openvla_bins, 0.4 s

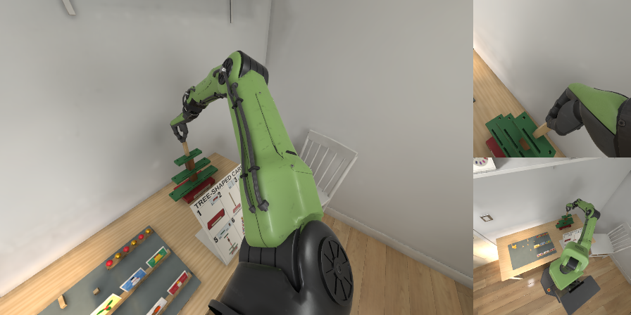R -245 -82 722, 0 79 62, -93 -22 29, 0, tips 14 44 123, 20 51 125, 7 50 123, -10 43 57. Base. Head -60 39. Camera 724, 0 -78 -62

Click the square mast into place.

129 132 128 125 128 125 0 128 128 128 128 127 128 128 128 128 128 128 128 128 128 128 128 128
